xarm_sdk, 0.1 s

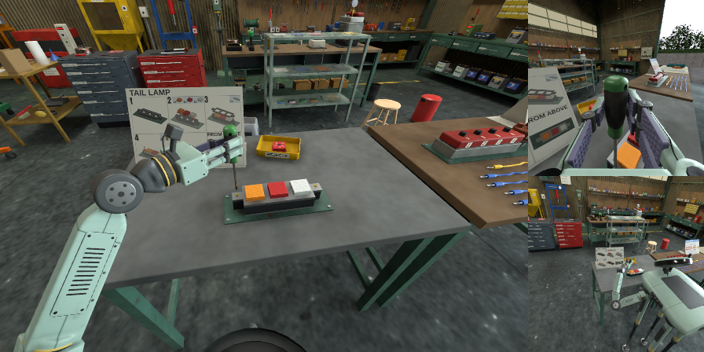R 677 24 238, 64 -77 -6, -77 -64 0, 32. Base. Head -7 40. Camera 241 -10 497, 76 -9 -64, -11 -99 0
arm.set_servo_cartesian([677.1, 24.0, 237.5, -178.4, -86.6, -51.9])
arm.set_gripper_position(230)
base.move(0.0, 0.0, 0.0)
head.move(-6.6, 40.1)

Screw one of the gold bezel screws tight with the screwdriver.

arm.set_servo_cartesian([677.1, 24.0, 228.5, -178.2, -86.5, -52.3])
arm.set_gripper_position(187)
